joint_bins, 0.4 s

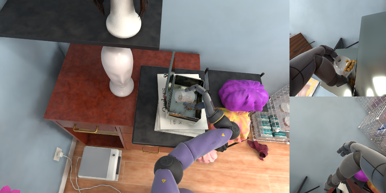R joints 16 -5 -7 144 0 -67 92, 493 -166 1123, 71 71 1, 70 -70 -11, 83, tips 17 -11 104, 26 92 107, 7 92 107. L joints 60 -1 -74 61 -48 -108 48, 618 142 950, 25 92 -30, -75 -1 -66, 43, tips 15 -8 105, 26 -67 106, 7 -66 106. Torso joints 320. Camera 273 307 1601, 45 1 -89, 9 -100 3

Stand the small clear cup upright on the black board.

128 128 128 128 128 128 128 255 128 128 128 128 128 128 128 128 128 139 124 106 114 143 129 110 87 128 128 128 128 128 128 128 128 128 128
